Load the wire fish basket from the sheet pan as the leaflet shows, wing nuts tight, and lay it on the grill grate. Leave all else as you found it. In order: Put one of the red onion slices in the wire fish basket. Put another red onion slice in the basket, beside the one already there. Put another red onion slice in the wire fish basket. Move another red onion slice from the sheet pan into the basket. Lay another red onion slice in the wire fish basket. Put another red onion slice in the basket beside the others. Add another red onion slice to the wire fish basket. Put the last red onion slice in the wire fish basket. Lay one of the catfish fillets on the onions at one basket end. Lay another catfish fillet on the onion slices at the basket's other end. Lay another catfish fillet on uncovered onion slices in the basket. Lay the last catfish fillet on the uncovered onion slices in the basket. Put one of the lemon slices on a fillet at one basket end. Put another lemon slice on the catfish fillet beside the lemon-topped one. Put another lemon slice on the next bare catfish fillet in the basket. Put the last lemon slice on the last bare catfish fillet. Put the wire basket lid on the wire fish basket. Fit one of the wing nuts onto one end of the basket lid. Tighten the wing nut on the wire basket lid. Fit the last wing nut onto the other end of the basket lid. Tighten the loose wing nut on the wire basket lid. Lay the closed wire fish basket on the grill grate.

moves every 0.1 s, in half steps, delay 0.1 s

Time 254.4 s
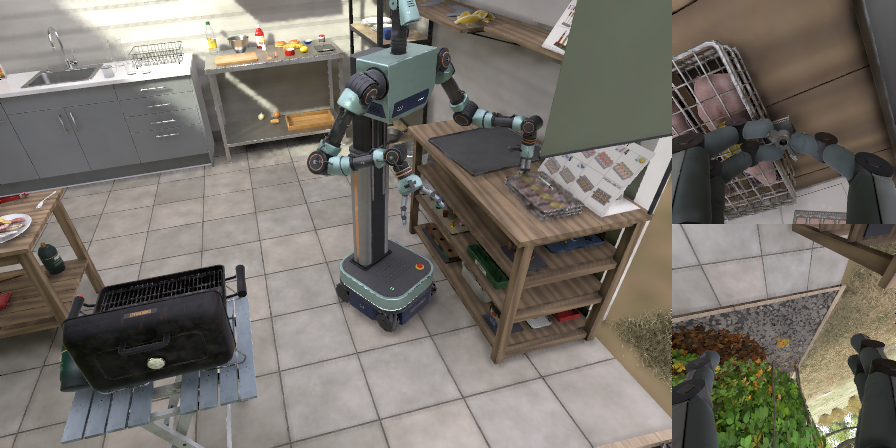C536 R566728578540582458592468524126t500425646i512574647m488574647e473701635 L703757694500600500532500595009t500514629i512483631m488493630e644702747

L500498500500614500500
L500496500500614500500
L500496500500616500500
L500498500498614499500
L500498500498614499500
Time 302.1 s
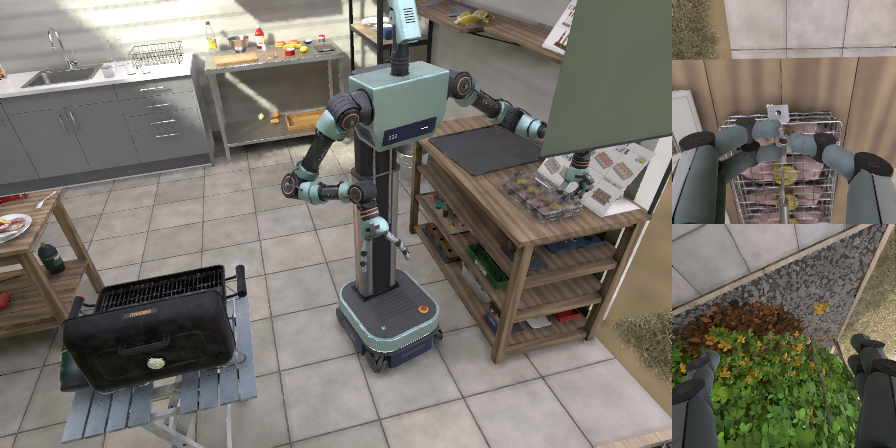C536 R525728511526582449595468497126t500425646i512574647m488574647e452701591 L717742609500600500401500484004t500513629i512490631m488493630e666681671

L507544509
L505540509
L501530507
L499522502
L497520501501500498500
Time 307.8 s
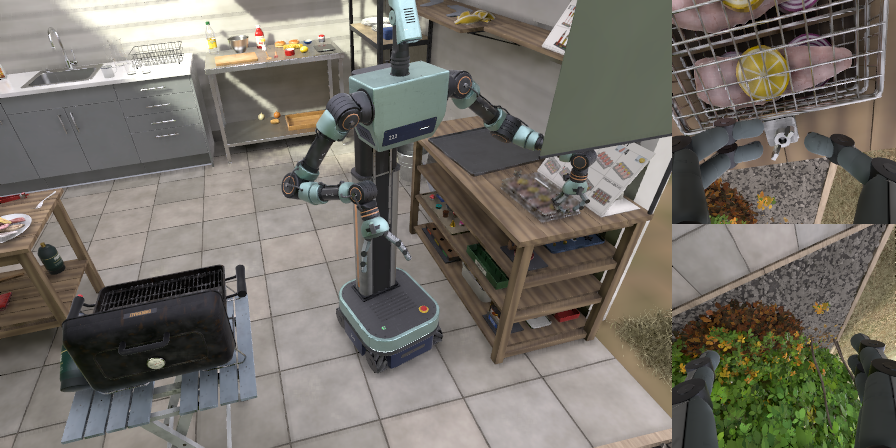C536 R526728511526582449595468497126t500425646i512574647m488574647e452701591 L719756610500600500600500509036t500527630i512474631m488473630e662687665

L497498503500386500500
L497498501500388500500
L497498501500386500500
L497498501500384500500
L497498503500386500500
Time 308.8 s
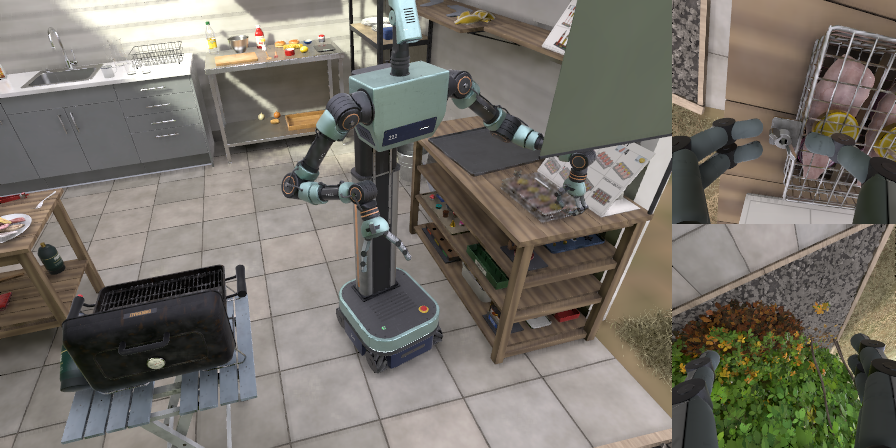C536 R525728511526582449595468497126t500425646i512574647m488574647e452701591 L719756610500600500450500587037t500528630i512474631m488473630e662687665

L498498499500388500500
L498498499500388500500
L498498499500388500500
L497498501500386500500
L497498501500386500500
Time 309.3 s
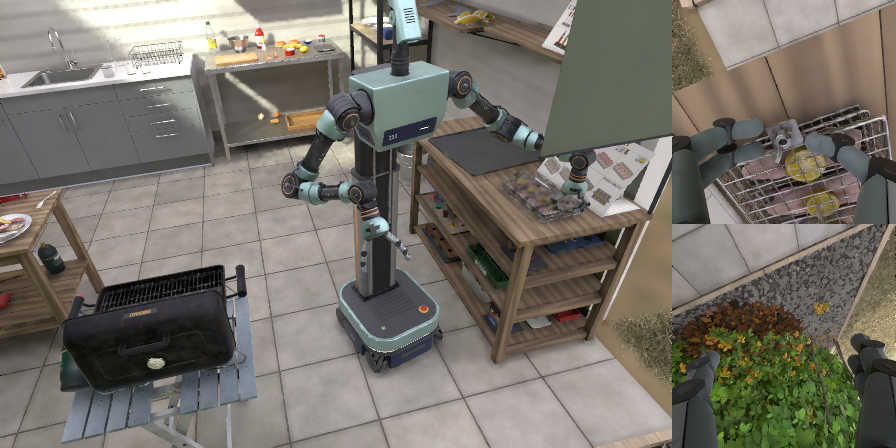C536 R525728511526582449595468497126t500425646i512574647m488574647e452701591 L719756610500600500400500506037t500528630i512474631m488473630e662687665

L498498499498388499500
L498498499499388497500
L500496500500388500500
L499498502500388500500
L500498500500388500500
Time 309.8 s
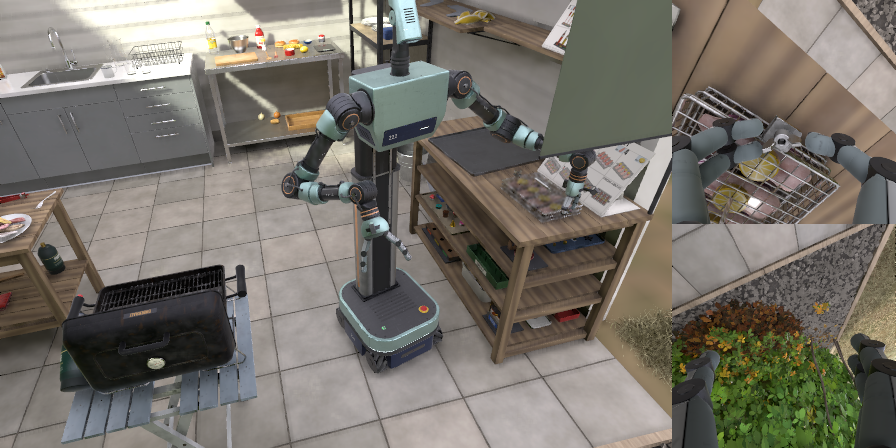C536 R525728511526582449595468497126t500425646i512574647m488574647e452701591 L719756609500600500440500420037t500528630i512474631m488473630e662687665

L498498499500386500500
L500496500500388500500
L499498502500394500500
L499498502500414500500
L497498501500434500500
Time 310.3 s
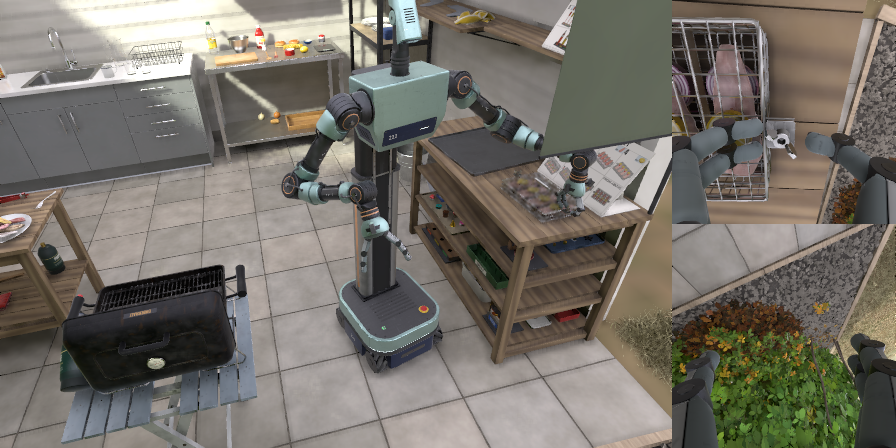C536 R525728511526582449595468497126t500425646i512574647m488574647e452701591 L719756609500600500523500403037t500528630i512474631m488473630e662688664

L497496501500464500500
hold
L499498502
hold
Lt500494500i500504500m500504500
Lt500493500i500505500m500505500
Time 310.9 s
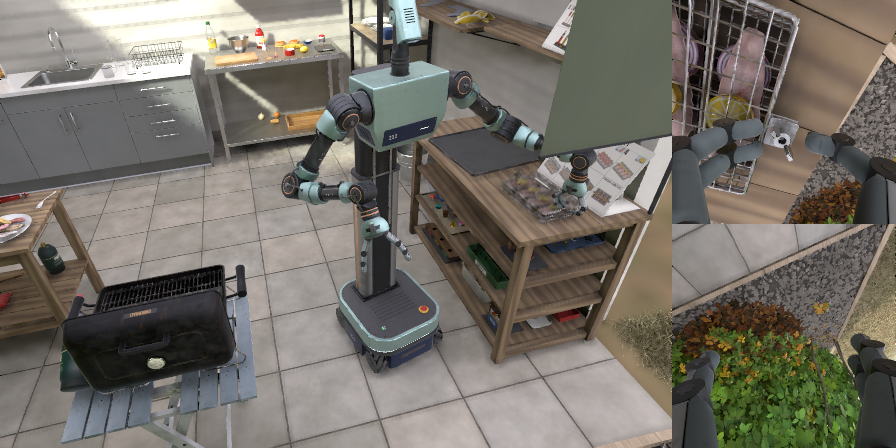C536 R525728511526582449595468497126t500425646i512574647m488574647e452701591 L719757609500600500551500414037t500528630i512474631m488473630e662688664

Li500505500m500505500
Li500505500m500505500
L499496502i500505500m500505500
Lt500499500i500505500m500505500
Lt500498500i500505500m500505500
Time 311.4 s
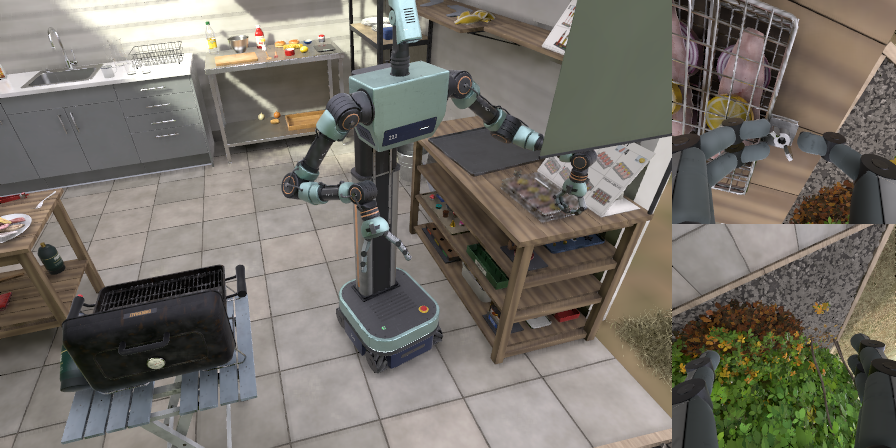C536 R525728511526582449595468497126t500425646i512574647m488574647e452701591 L719756609500600500551500414023t500521630i512481631m488481630e662687664

L499498502500502500500t500497500i500500499m500505500
L499498502t500496499i500499499m500505500
Lt500496499m500505500
L497498501500504500500t500496500m500505500
L497498501500514500500t500497500m500505500
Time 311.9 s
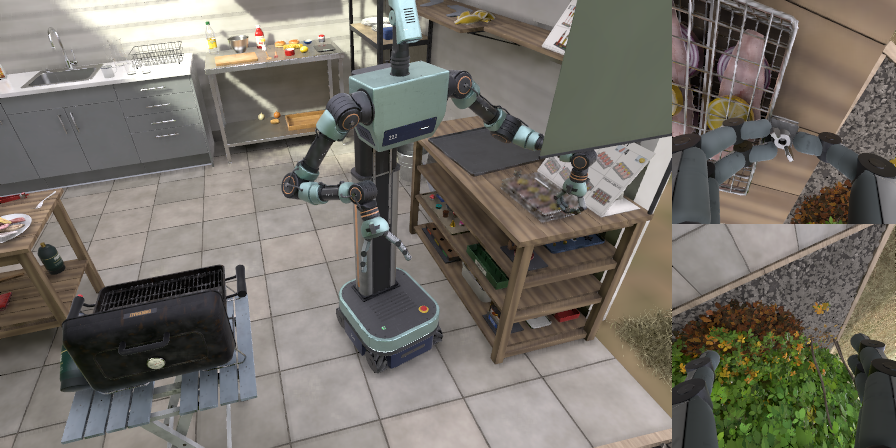C536 R525728511526582449595468497126t500425646i512574647m488574647e452701591 L719756610500600500550500414015t500516629i512481630m488487631e662687664

L497498501501530498500t500497500m500505500
L497498501499552497500t500496500m500505500
L497498501500574500500t500500499i500501500m500501499
L499498502500592500500t500498497i500504498m500501498
L497498501500604500500t500496496i500506497m500502497
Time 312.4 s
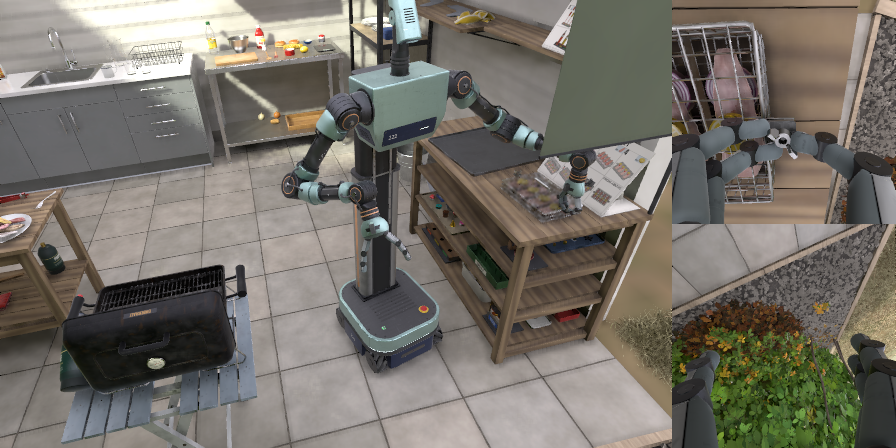C536 R525728511526582449595468497126t500425646i512574647m488574647e452701591 L719756610500600500510500400012t500514630i512480631m488492631e662687665

L497496501500614500500t500497498i500505498m500501499
L497496501500614500500
L497496501500614500500m500502499
L497494501500614500500t500496498i500505498
L497496501500616500500t500497498
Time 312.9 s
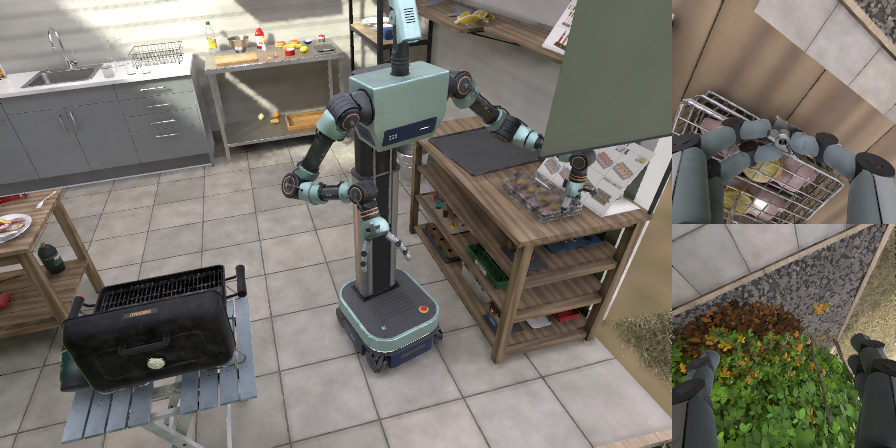C536 R526728511526582449595468497126t500425646i512574647m488574647e452701591 L719757610500600500423500437011t500514629i512481630m488492630e662687665

L497496501500616500500t500496498
L499496502500616500500t500497498
L499496502500616500500
L497494501500614500500t500496498i500505498m500502499
L497494501500614500500
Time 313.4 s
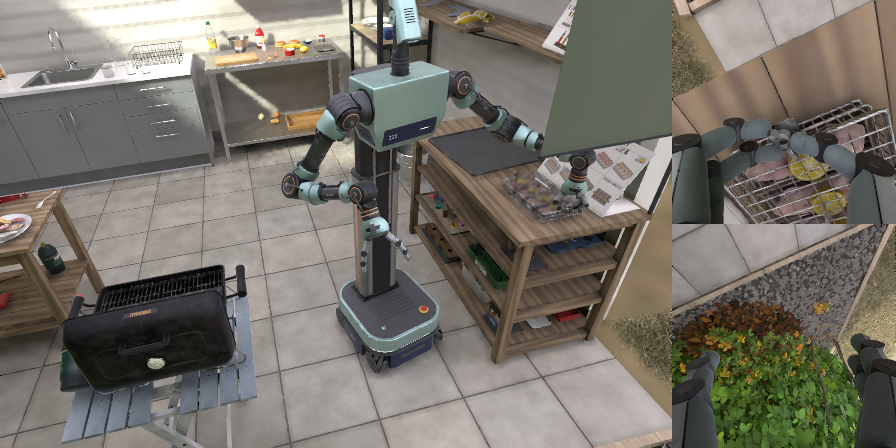C536 R526728511526582449595468497126t500425646i512574647m488574647e452701591 L719757610500600500403500523010t500514629i512481630m488492630e662687665

L499496502500614500500t500497499m500502500
L499496502500616500500
L499494502500614500500t500496498i500506498m500502499
L499496502500616500500i500505498
L499496502500614500500
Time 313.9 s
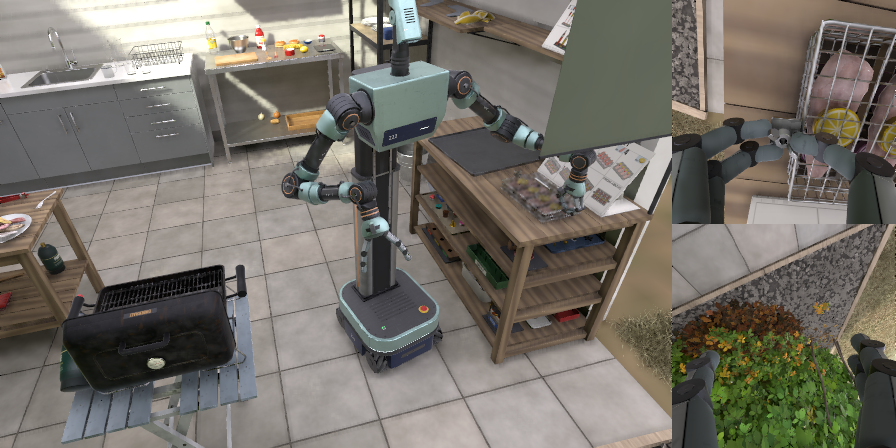C536 R525728511526582449595468497126t500425646i512574647m488574647e452701591 L719757610500600500467500594010t500514629i512481631m488492630e662687665

L499496502498614499500t500495497i500506497m500503498
L499496502500614500500
L499496502500616500500m500502499
L499496502500614500500i500507497m500503499
L499494502500616500500t500496498i500506497m500502499
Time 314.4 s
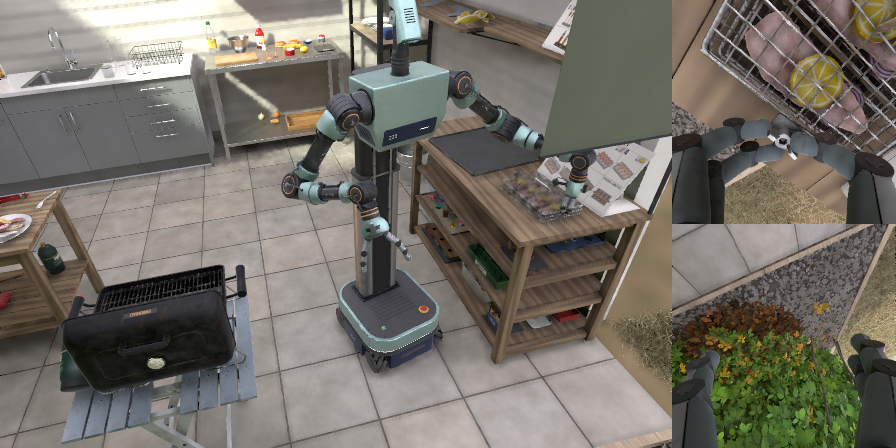C536 R526728511526582449595468497126t500425646i512574647m488574647e452701591 L719757610500600500562500579010t500513629i512481631m488492630e662687665

L499494502500614500500t500495498i500507497m500503499
L497496501500612500500
L497496501500612500500t500497498i500505497m500501499
L497496501500608500500i500506497
L497496501500586500500t500496498m500502499
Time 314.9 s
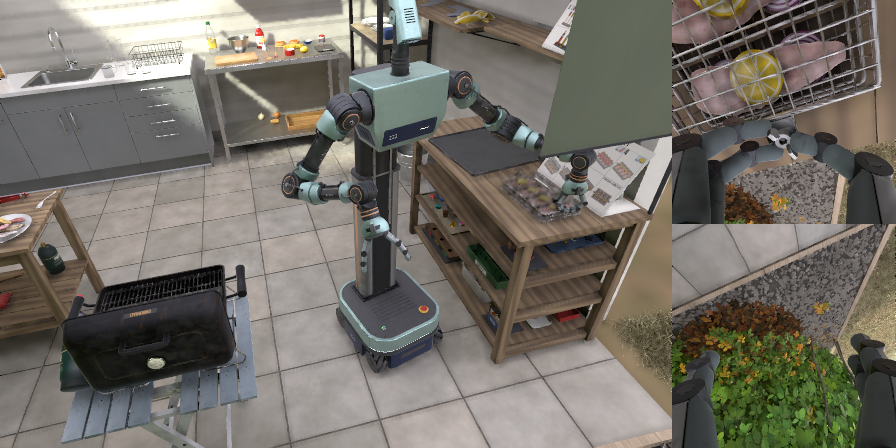C536 R526728511526582449595468497126t500425646i512574647m488574647e452701591 L719757610500600500598500481010t500514629i512481631m488492630e662687665

L497496501500564500500t500497498i500505497m500501499
L499494502500536500500
hold
hold
hold
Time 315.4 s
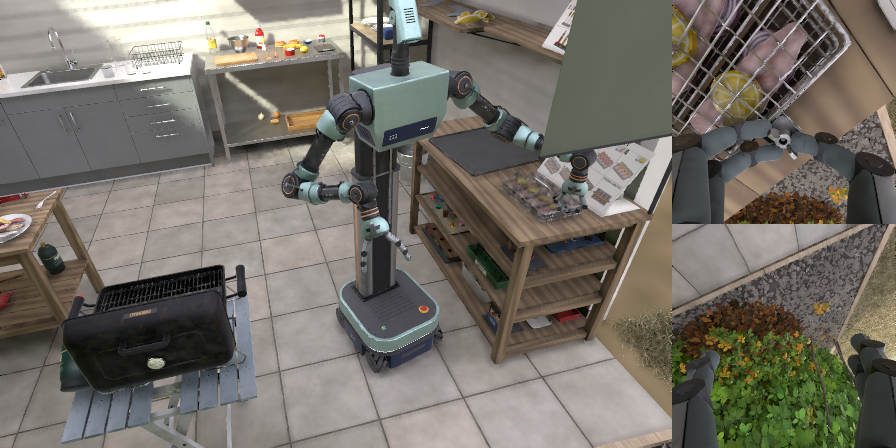C536 R526728511526582449595468497126t500425646i512574647m488574647e452701591 L719757610500600500583500445010t500514629i512481631m488492630e662687665

L497496501500496500500t500498500i500503499m500501500
L497496501500492500500t500501500i500501500m500501500
L497496501500486500500t500502500i500498500m500498500
L497496501500480500500t500503500i500497500m500497500
L499496502500472500500t500504500i500496500m500495500
L499496502500464500500t500508500i500492500m500488500
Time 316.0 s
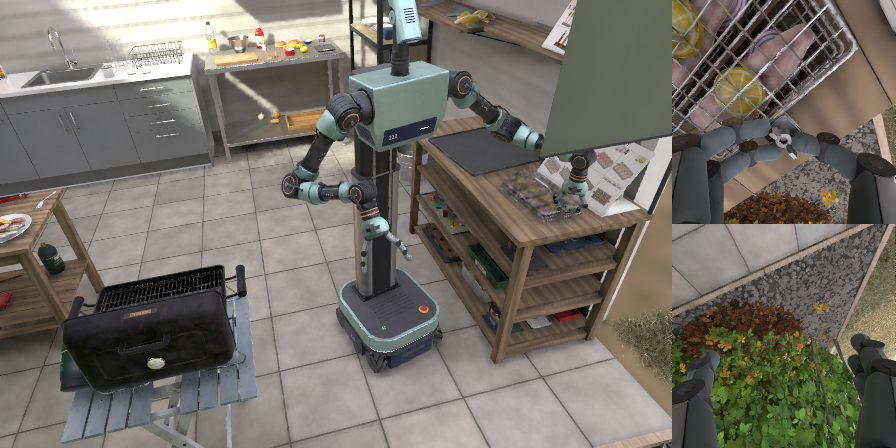C536 R525728511526582449595468497126t500425646i512574647m488574647e452701591 L719757610500600500588500453014t500516630i512480631m488491631e662687665

L497498501500450500500t500511500i500491500m500485500
L497498501500436500500i500495500m500487500
L497498501500416500500i500500499
L499498502500398500500m500496500
L499498502501388498500
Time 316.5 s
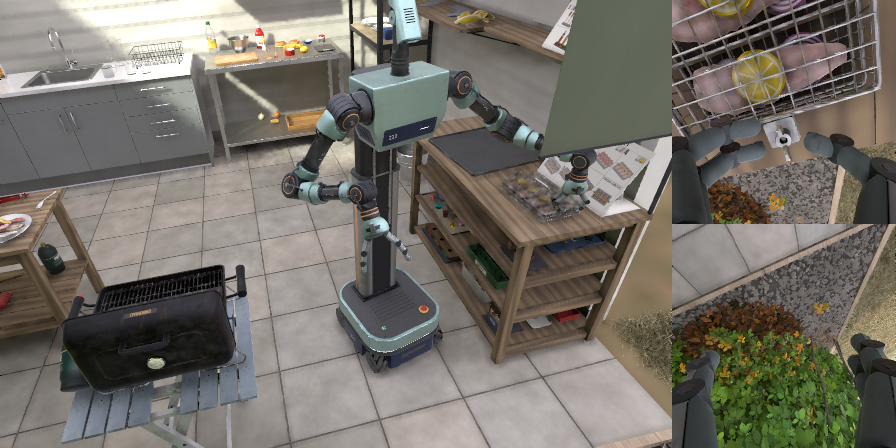C536 R526728511526582449595468497126t500425646i512574647m488574647e452701591 L719756610500600500600500492036t500527630i512471631m488476631e663687665

L497498503501386498500i500501500
L497498503498384499500
L497498503498386499500
L497498501500386500500
L497498501500386500500
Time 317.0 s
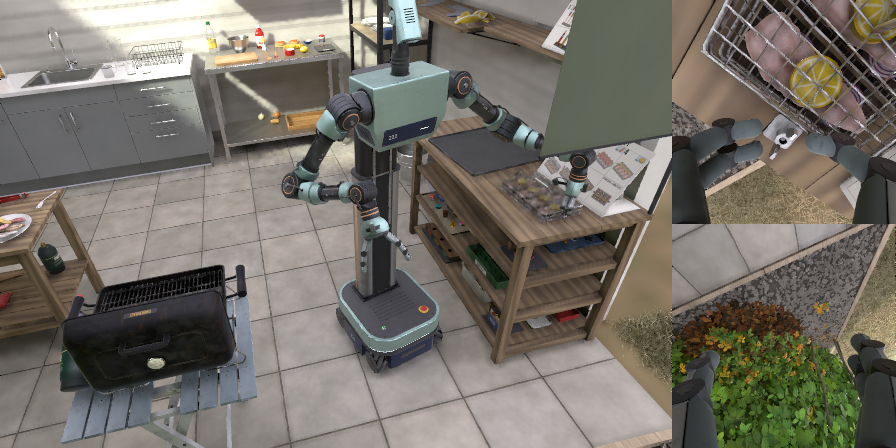C536 R526728511526582449595468497126t500425646i512574647m488574647e452701591 L719756610500600500562500579037t500528630i512474630m488474631e662687665

L497496501500386500500
L497498501500384500500
L497498501500384500500
L497498501498386499500
L496496500498384499500
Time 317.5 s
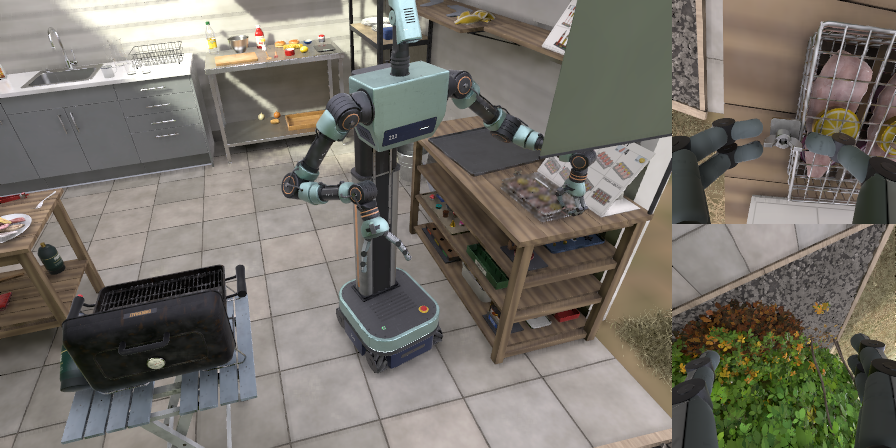C536 R525728511526582449595468497126t500425646i512574647m488574647e452701591 L719757610500600500458500591037t500528630i512474630m488474631e662687665

L497498501500386500500
L497498501500390500500
L498498499500394500500
L498496499500412500500
L498498499500434500500
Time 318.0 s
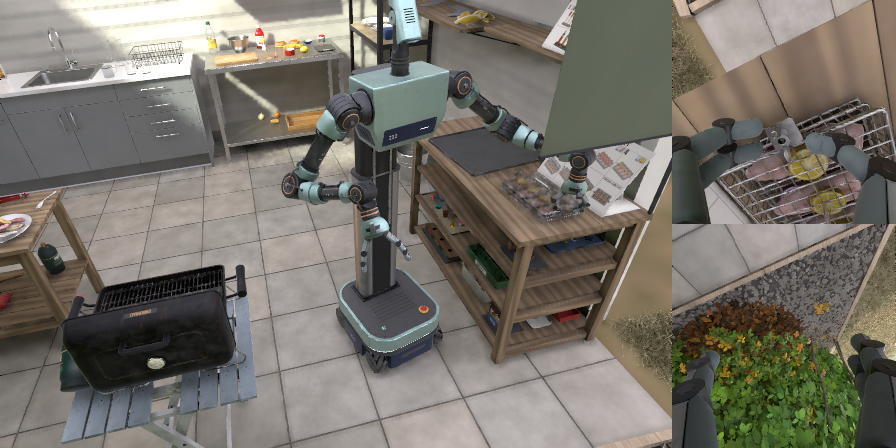C536 R525728511526582449595468497126t500425646i512574647m488574647e452701591 L719756610500600500401500515037t500528630i512474630m488474631e662687665

L497498501500464500500
hold
hold
hold
Lt500495500i500505500m500505500
hold
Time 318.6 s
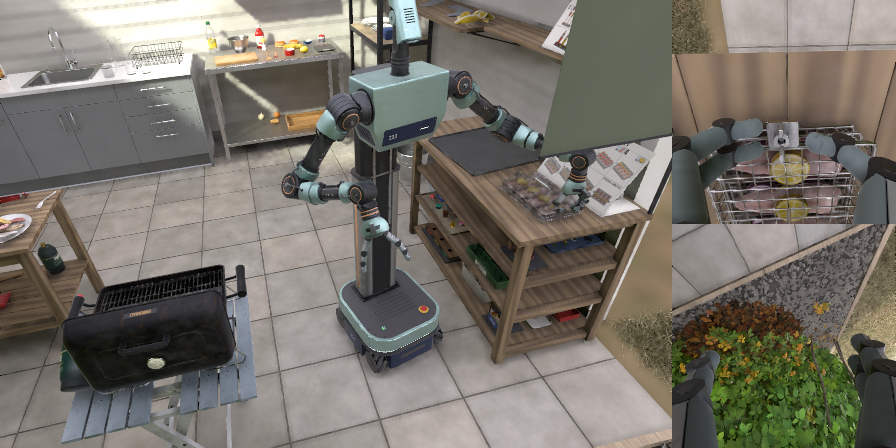C536 R525728511526582449595468497126t500425646i512574647m488574647e452701591 L719756610500600500401500484037t500528630i512474630m488474631e662687665

L499498502t500495500i500505500m500505500
Lt500497500i500505500m500505500
Lt500498500i500505500m500505500
L500496500t500498500i500505500m500505500
Lt500497500i500505500m500505500
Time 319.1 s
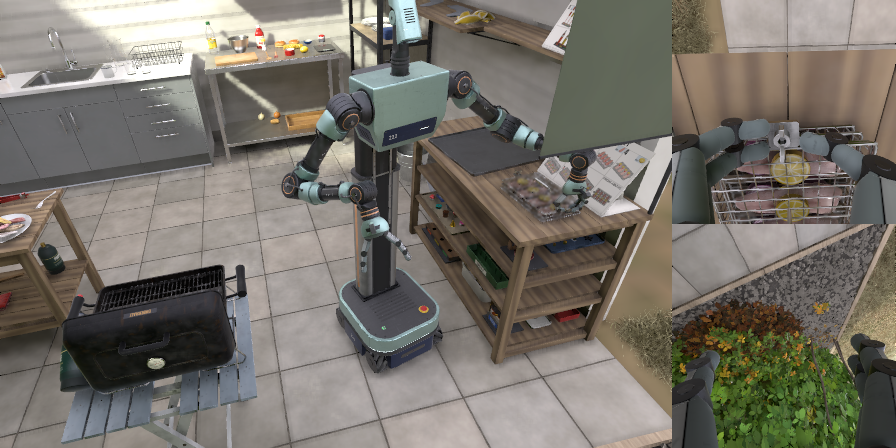C536 R525728511526582449595468497126t500425646i512574647m488574647e452701591 L719757610500600500401500484026t500522630i512480630m488480631e662687665

L499498502498502499500t500496500i500505500m500505500
Lt500496500i500505500m500505500
L499498502501504498500t500496500i500505500m500505500
L497496501500514500500t500496500i500505500m500505500
L497498501500530500500t500496500i500505500m500505500
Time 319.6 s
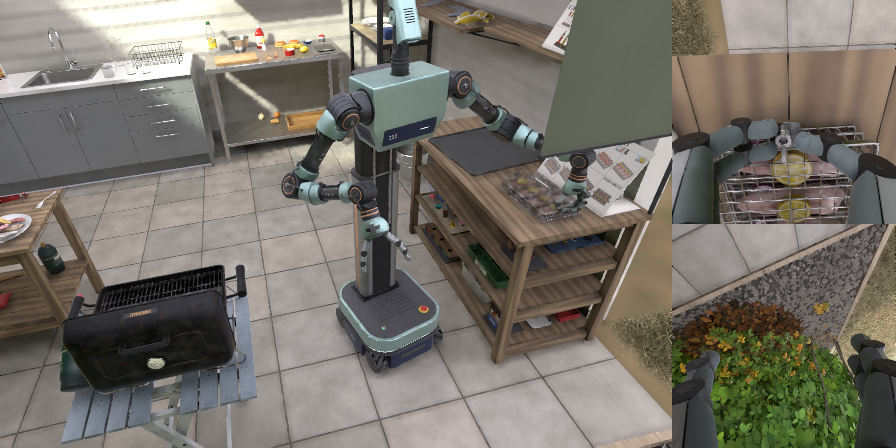C536 R526728511526582449595468497126t500425646i512574647m488574647e452701591 L719756610500600500401500486013t500518630i512487630m488487631e662687665

L499498502500552500500t500495500i500501500m500505500
L497498501500574500500t500500499m500505500
L497498503500596500500t500499499i500502499m500501499
L497498503500608500500t500497497i500505498m500502498
L497498501500616500500t500494497i500507497m500503497
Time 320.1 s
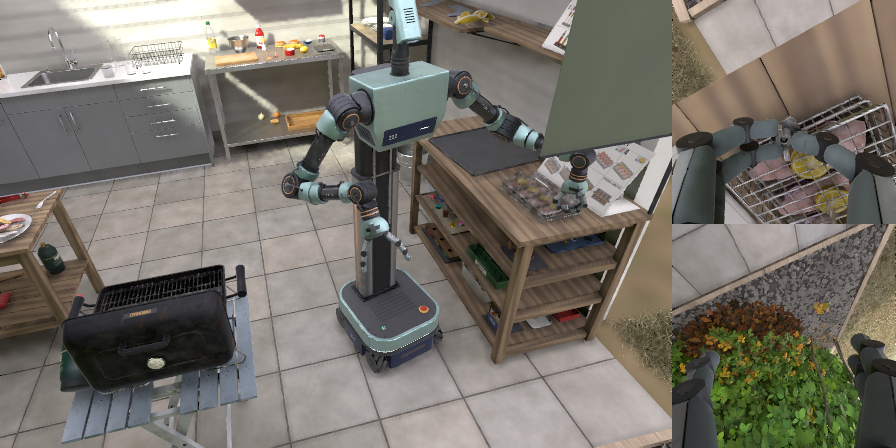C536 R526728511526582449595468497126t500425646i512574647m488574647e452701591 L719756610500600500407500536008t500515630i512488631m488492631e663687665

L499498502500618500500t500493496i500508496m500504497
L499498502501614498500t500494497i500507497
L499496502501618498500t500494497m500504498
L499496502500618500500
L499496502500618500500i500507497
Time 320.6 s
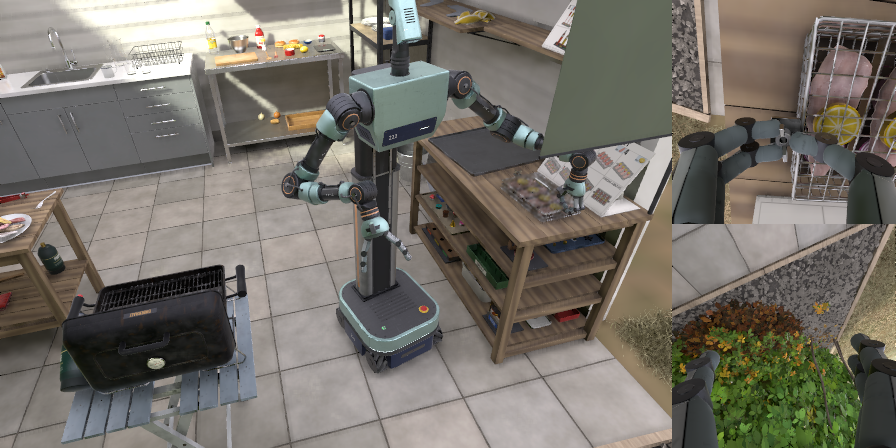C536 R526728511526582449595468497126t500425646i512574647m488574647e452701591 L719757610500600500472500596005t500514629i512490631m488493630e662687665

L499498502500614500500
L499498502501616498500
L499496502500614500500
L499496502500616500500
L499498502500616500500
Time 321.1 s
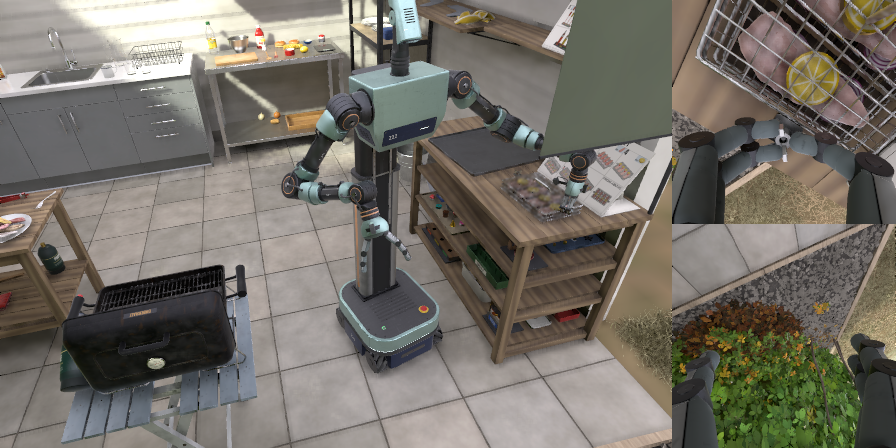C536 R525728511526582449595468497126t500425646i512574647m488574647e452701591 L719756610500600500575500566005t500513629i512490631m488493630e663687665

L500498500501616498500
L500496500501614498500
L500496500500610500500
L500498500500590500500
L500498500498566499500
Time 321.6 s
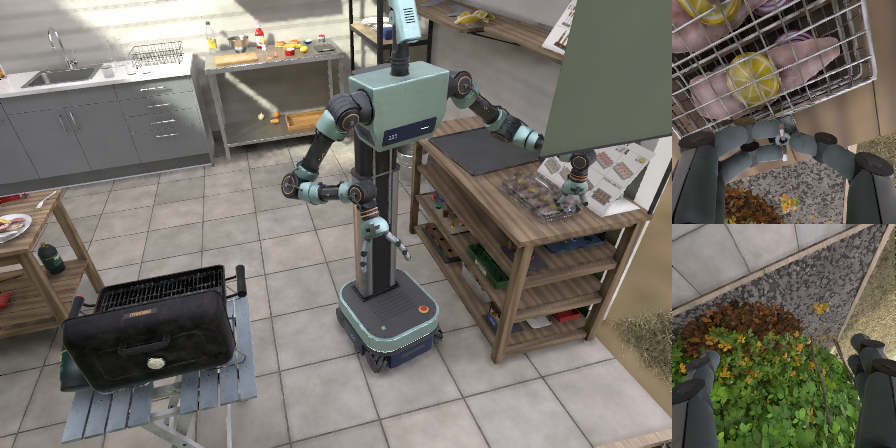C536 R525728511526582449595468497126t500425646i512574647m488574647e452701591 L719756610500600500596500473005t500513629i512490631m488493630e662687664

L499496502498538499500
hold
Li500508495
hold
Lt500496498i500506497m500503499
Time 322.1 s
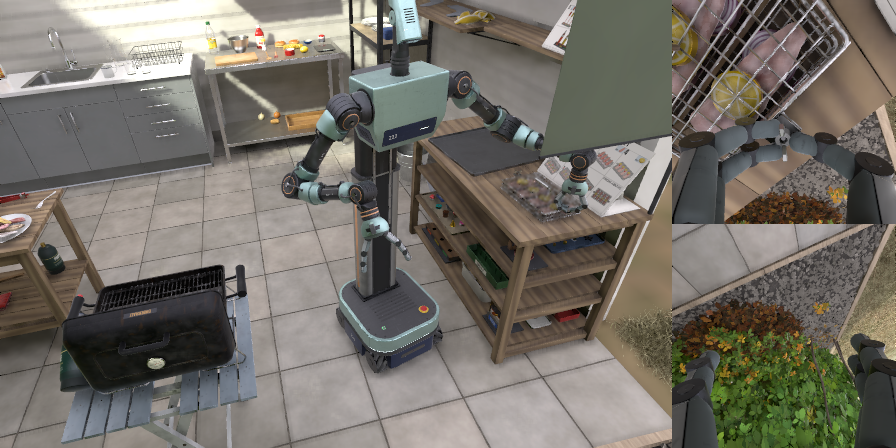C536 R525728511526582449595468497126t500425646i512574647m488574647e452701591 L719756610500600500583500445005t500513629i512490631m488493630e662687665

L500496500500496500500t500499499i500502499m500501499
L500498500500492500500t500501500i500499500m500499500
L500498500500486500500t500502500i500498500m500498500
L499498502500480500500t500503500i500497500m500497500
L499498502500472500500t500505500i500496500m500496500
L497498501500462500500t500511501i500488499m500488499
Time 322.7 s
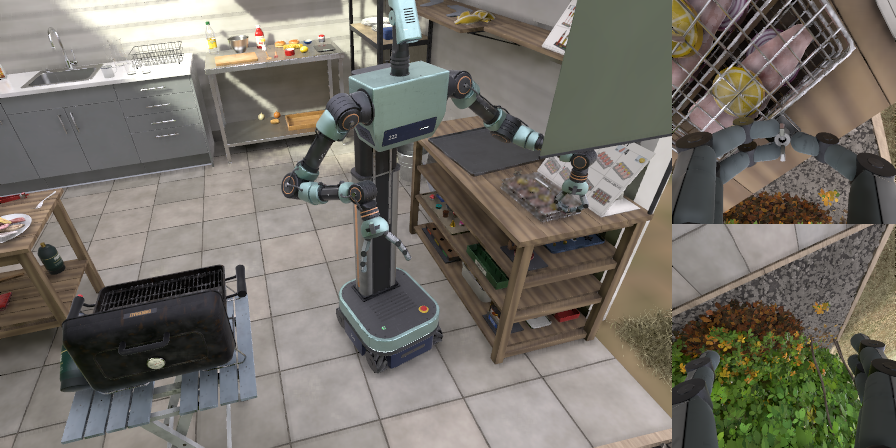C536 R525728511526582449595468497126t500425646i512574647m488574647e452701591 L720756610500600500588500453009t500515630i512488631m488490631e662687664

L497498501500448500500t500511500i500486499m500480499
L497498501500436500500m500486500
L498498504500416500500i500494500
L498498504498402499500m500499501
L498498504498392499500
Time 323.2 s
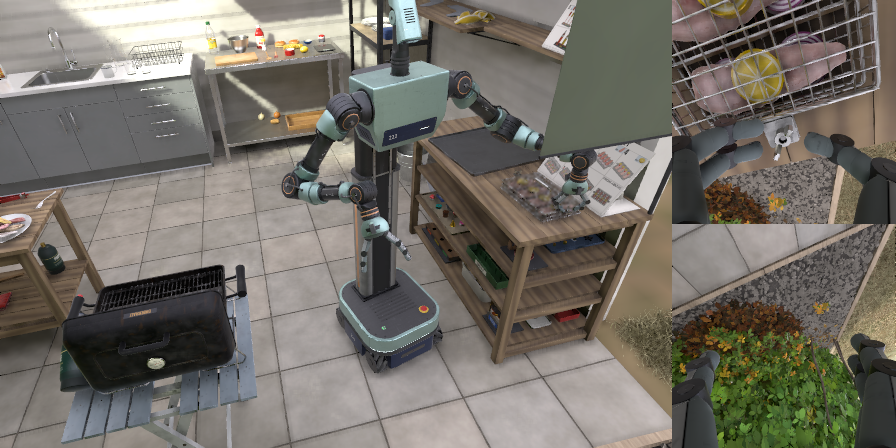C536 R526728511526582449595468497126t500425646i512574647m488574647e452701591 L720756610500600500600500500036t500527630i512474630m488473630e663687664

L497496501500390500500
L497496501500388500500
L497498501500390500500
L497498503500388500500
L497498503500390500500
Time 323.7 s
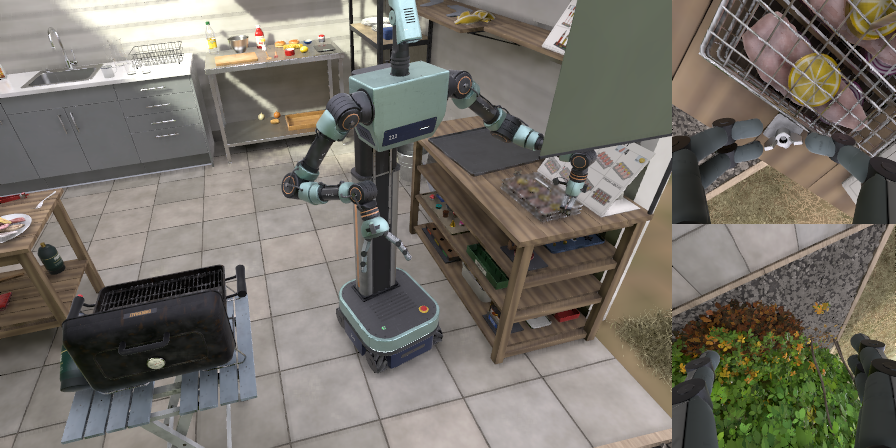C536 R525728511526582449595468497126t500425646i512574647m488574647e452701591 L720756610500600500556500583037t500528630i512474631m488474631e663687665

L497498501500388500500
L497498501498388499500
L496498500498388499500
L497498501500390500500
L497496501500392500500
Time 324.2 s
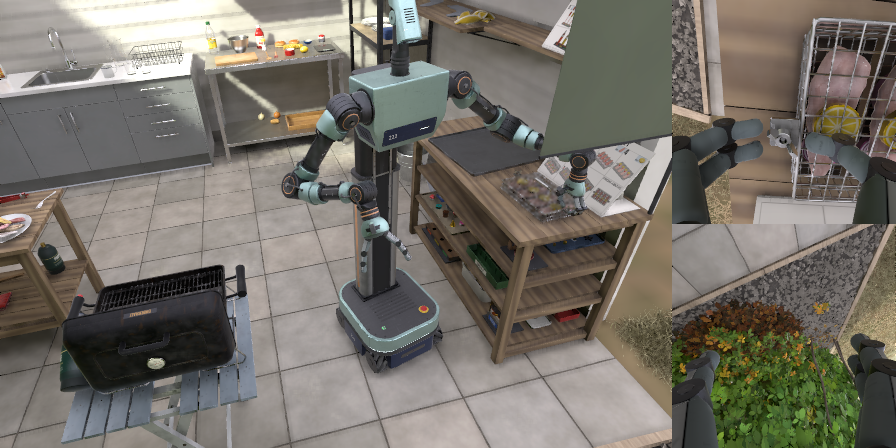C536 R526728511526582449595468497126t500425646i512574647m488574647e452701591 L719757610500600500463500593037t500528630i512474631m488474631e662687666

L498496499500398500500
L497498501500414500500
L497498501500438500500
L497498501498466499500
L497498501498488499500
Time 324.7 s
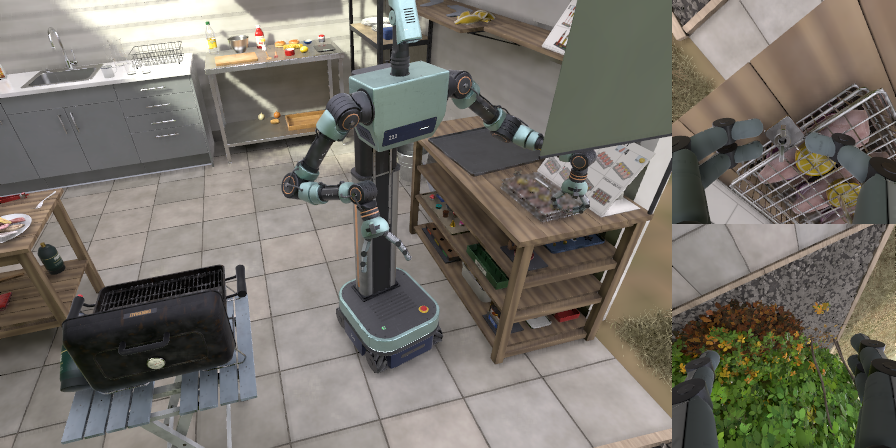C536 R525728511526582449595468497126t500425646i512574647m488574647e452701591 L719756610500600500409500542037t500528630i512474631m488474631e662687665

hold
hold
Lt500494500i500504500m500504500
Li500505500m500505500
L500496500i500505500m500505500
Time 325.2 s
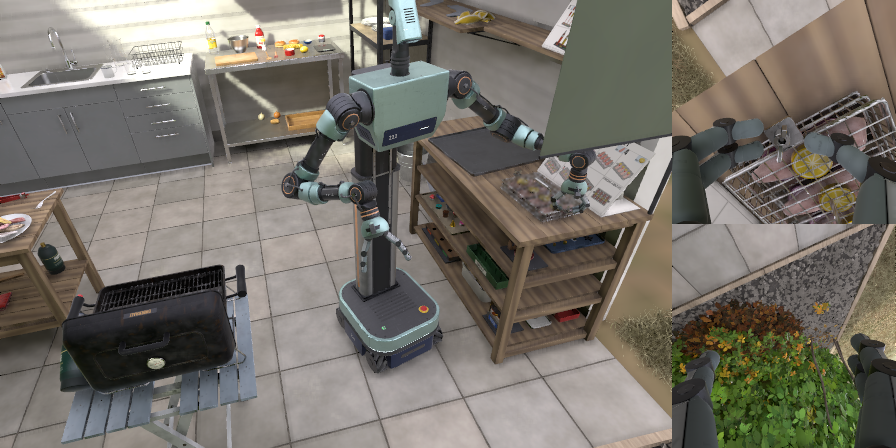C536 R525728511526582449595468497126t500425646i512574647m488574647e452701591 L719757610500600500406500533036t500527630i512474631m488474631e662687666

Lt500497500i500505500m500505500
L499498502500502500500i500505500m500505500
Lt500498500i500505500m500505500
Lt500497500i500505500m500505500
Lt500497500i500505500m500505500
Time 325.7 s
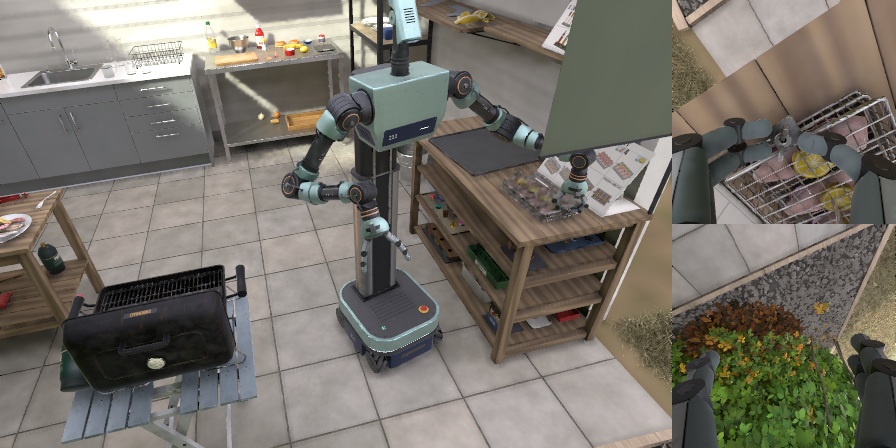C536 R526728511526582449595468497126t500425646i512574647m488574647e452701591 L719756610500600500406500534021t500521630i512482631m488482631e663687665

Lt500496500i500505500m500505500
L497498501500504500500t500496500i500505500m500505500
L497498501500514500500t500496500i500505500m500505500
L497496501500530500500t500496500i500505500m500505500
L499496502500552500500t500496500i500505500m500505500
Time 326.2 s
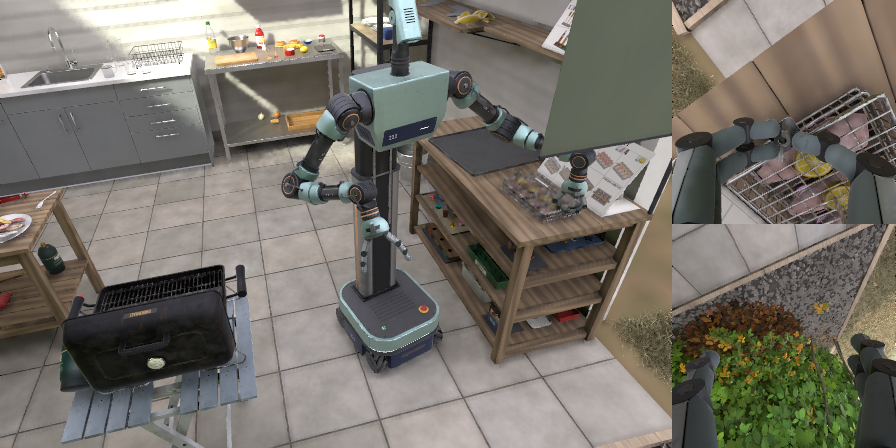C536 R526728511526582449595468497126t500425646i512574647m488574647e452701591 L719757610500600500408500540009t500515630i512489631m488489631e662687665

L499498502500574500500t500495500i500500499m500500499
L499498502500592500500t500499498i500502498m500501498
L499498502501606498500t500497496i500504497m500503497
L500498500501612498500t500495495i500507496m500505497
L499498502500612500500
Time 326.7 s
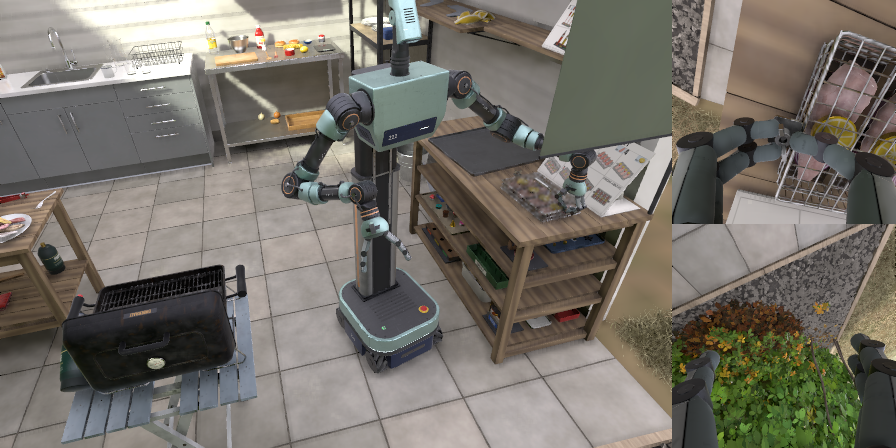C536 R525728511526582449595468497126t500425646i512574647m488574647e452701591 L719757610500600500460500592006t500514629i512489631m488491630e663687665

L499496502500612500500i500507497m500504499
L499496502500612500500
L499496502500614500500t500495498i500506498m500503500
L499496502500614500500i500507497m500503499
L499496502500614500500i500506497
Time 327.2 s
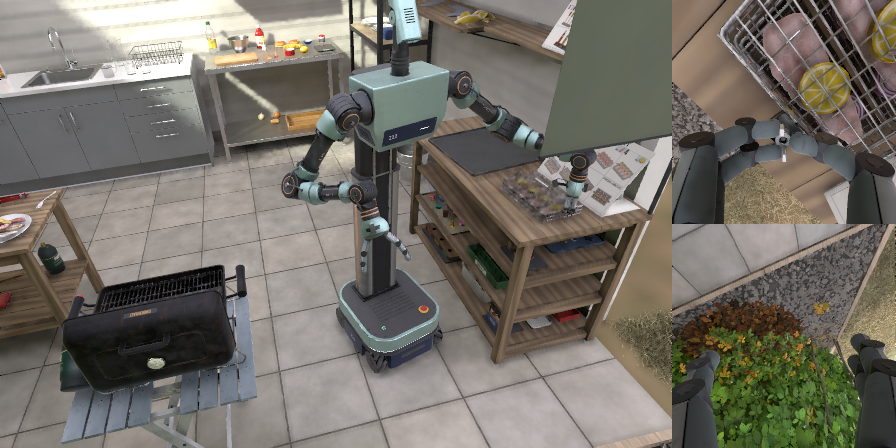C536 R525728511526582449595468497126t500425646i512574647m488574647e452701591 L719757610500600500555500584005t500513629i512490631m488492630e663687665

L500498500500614500500
L500498500500614500500i500507496
L500496500501612498500
L500496500501610498500
L500498500500608500500
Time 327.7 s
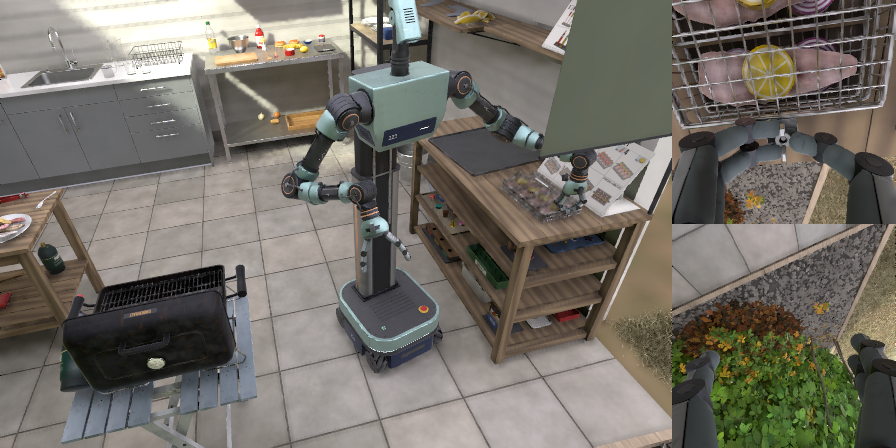C536 R525728511526582449595468497126t500425646i512574647m488574647e452701591 L720756610500600500600500500005t500513629i512490631m488492630e663687664

L500496500500588500500
L500496500498564499500
L500496500498534499500
L500496500500514500500
hold
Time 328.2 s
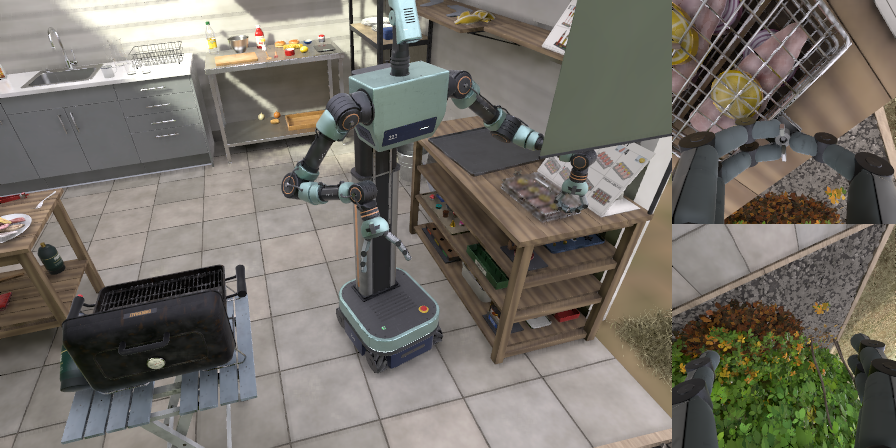C536 R525728511526582449595468497126t500425646i512574647m488574647e452701591 L720756610500600500584500445005t500513629i512490631m488492630e662687665

hold
L499496502498496499500t500496498i500506497
L499496502498492499500t500499499i500502499m500501500
L499496502500484500500t500501500i500499500m500499500
L499498502500478500500t500502500i500498500m500498500
